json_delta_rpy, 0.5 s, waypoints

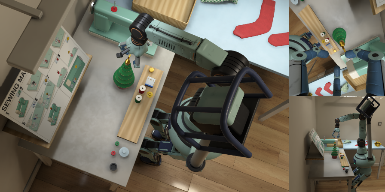R 327 -69 338, 1 0 -100, 48 -88 1, 46, tips 0 -31 132, 27 16 133, -27 16 133. Base. Camera 232 579 1637, -1 -36 -93, -93 -35 14

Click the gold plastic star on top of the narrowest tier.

{"arm": {"position": {"x": -32.5, "y": 16.0, "z": 10.4}, "rotation": {"roll": 0.1, "pitch": 0.2, "yaw": 0.0}, "thumb": {"thumb_x": 0.0, "thumb_y": 0.3, "thumb_z": 0.1}, "index": {"index_x": 0.0, "index_y": -0.1, "index_z": 0.1}, "middle": {"middle_x": 0.1, "middle_y": -0.1, "middle_z": 0.1}}}
